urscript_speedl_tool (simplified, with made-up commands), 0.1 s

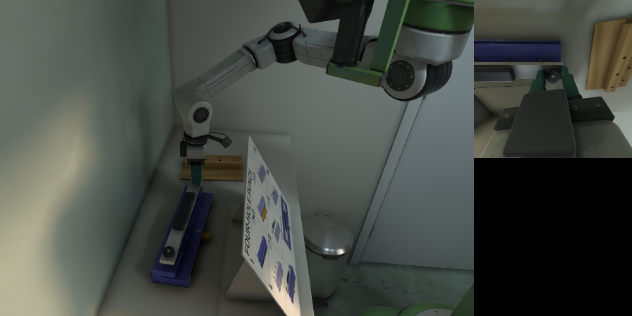R -88 659 841, 0 100 0, -6 0 100, 35. Base. Camera 769, 3 57 82, 100 -5 0

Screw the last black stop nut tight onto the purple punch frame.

speedl(in_tool([-0.004, -0.006, 0.001, -0.01, -0.02, -0.03]), a=5)
rq_move(255)
set_base([0.000, 0.000, 0.00])
